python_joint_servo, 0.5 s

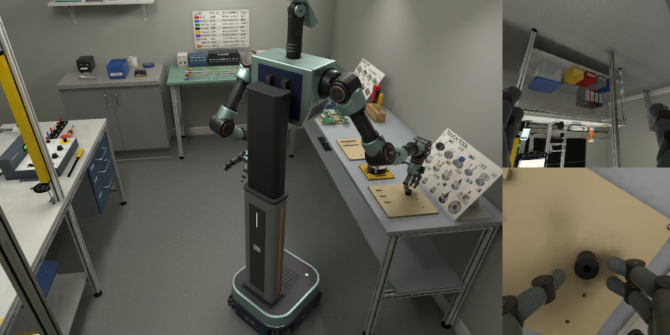R joints 10 30 72 30 -84 0, 452 -468 909, 0 -1 -100, 99 -16 0, 41, tips 0 -29 146, 12 28 147, -12 28 147. L joints -41 7 102 1 -111 84, -27 298 882, -76 10 -65, -14 -99 0, 126, tips 0 75 145, 12 -74 147, -12 -74 147. Torso joints 920. Base. Camera -1155 -889 1964, 61 58 -54, 68 -73 -1
right.servo_j([0.173, 0.531, 1.251, 0.515, -1.465, 0.002])
right.gripper.move(0.041)
right.move_thumb(0.000, -0.029, 0.146)
right.move_index(0.012, 0.028, 0.147)
right.move_middle(-0.012, 0.028, 0.147)
left.servo_j([-0.709, 0.130, 1.786, 0.026, -1.940, 1.467])
left.gripper.move(0.126)
left.move_thumb(0.000, 0.075, 0.145)
left.move_index(0.012, -0.074, 0.147)
left.move_middle(-0.012, -0.074, 0.147)
torso.move(0.920)
base.move(0.000, 0.000, 0.000)

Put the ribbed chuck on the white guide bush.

right.servo_j([0.191, 0.503, 1.157, 0.500, -1.395, -0.036])
